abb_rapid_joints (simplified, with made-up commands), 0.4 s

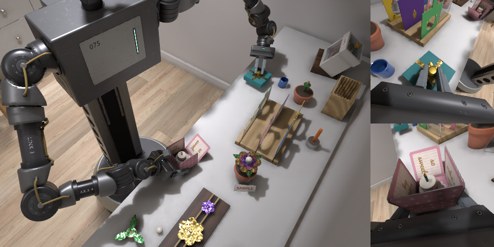R joints 43 30 -86 106 -23 -15 -134, 389 34 816, 9 82 -57, 99 -11 0, 91. L joints 75 94 -134 75 3 56 -134, 298 634 868, 46 -62 -64, -81 -59 0, 20. Torso joints 782. Camera 823 -320 1806, -45 40 -80, 67 74 0
T_ROB_R: MoveAbsJ [43.4,30.2,-86.5,106.1,-23.3,-14.9,-133.6], v10, fine, tool0;
T_ROB_R: g_MoveTo 91.0;
T_ROB_L: MoveAbsJ [74.9,94.3,-133.8,75.5,2.8,56.1,-133.7], v10, fine, tool0;
T_ROB_L: g_MoveTo 19.8;
Set_torso [781.6];

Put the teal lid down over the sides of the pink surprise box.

T_ROB_R: MoveAbsJ [43.3,30.2,-86.5,105.9,-23.2,-14.8,-133.8], v10, fine, tool0;
T_ROB_R: g_MoveTo 89.0;
T_ROB_L: MoveAbsJ [72.0,96.7,-122.8,93.1,-7.1,46.6,-135.3], v300, fine, tool0;
T_ROB_L: g_MoveTo 17.6;
